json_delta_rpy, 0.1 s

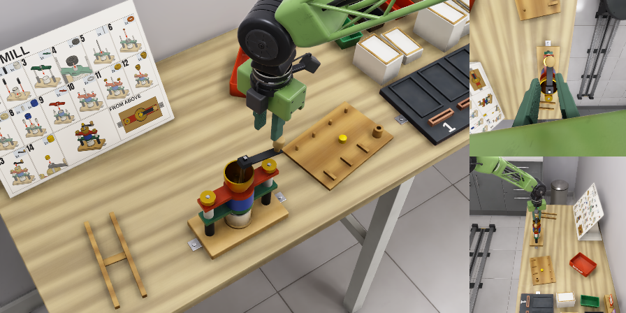R 871 53 240, -1 0 -100, -98 22 1, 27. Base. Camera 575 704 1099, 30 -53 -79, -87 -50 1

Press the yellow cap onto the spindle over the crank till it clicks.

{"arm": {"position": {"x": -6.0, "y": -20.0, "z": -10.7}, "rotation": {"roll": 0.0, "pitch": -0.1, "yaw": 5.6}, "grip": 0.28}}
